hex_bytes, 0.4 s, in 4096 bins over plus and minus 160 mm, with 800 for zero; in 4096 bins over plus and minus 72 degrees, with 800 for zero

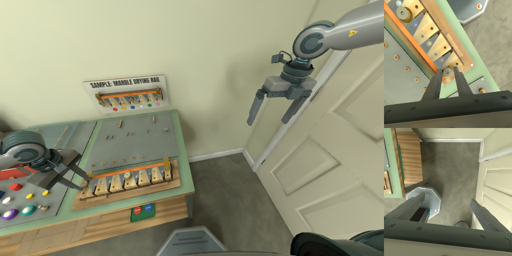R 290 331 362, 0 100 0, 100 0 7, 128. L -458 547 209, 0 100 0, -25 0 -97, 33. Base. Camera 608, 0 72 70, 100 0 0

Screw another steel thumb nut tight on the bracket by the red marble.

8008008008008008000008038007FF7FF8059C7FFF800800800
